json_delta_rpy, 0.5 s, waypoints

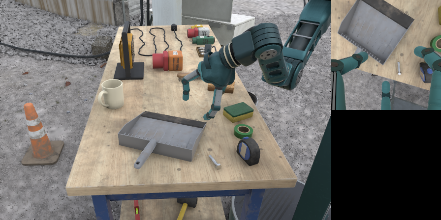R 185 538 180, 31 4 -95, -86 -41 -29, 94, tips 0 -48 153, 60 35 153, -42 24 152. Camera -202 1105 598, 57 -61 -55, -73 -68 -1

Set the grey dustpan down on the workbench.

{"arm": {"rotation": {"roll": 0.4, "pitch": -0.8, "yaw": 0.1}, "grip": 0.57, "thumb": {"thumb_x": 0.0, "thumb_y": 0.1, "thumb_z": 0.0}, "index": {"index_x": -11.9, "index_y": -7.5, "index_z": -0.1}, "middle": {"middle_x": 0.5, "middle_y": 0.0, "middle_z": 0.0}}}
